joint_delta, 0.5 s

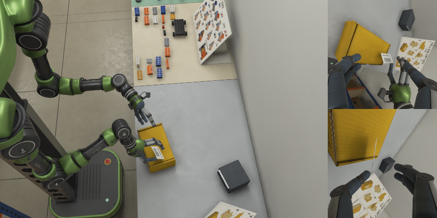R joints -29 -7 109 -31 -96 0, 517 -109 971, 81 -4 -59, 49 60 64, 53, tips 0 -36 146, 12 34 147, -12 34 147. L joints -2 -15 110 81 -52 102, 483 37 1006, 40 -60 -69, 44 -54 72, 95, tips 0 56 145, 12 -55 147, -12 -56 146. Torso joints 748. Base. Camera 544 -686 2419, 1 49 -87, 100 -7 -3

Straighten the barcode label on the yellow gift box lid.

R396544409411485609501t500500500i500500500m500501500 L474551413576510427499t500500500i500500500m500500500
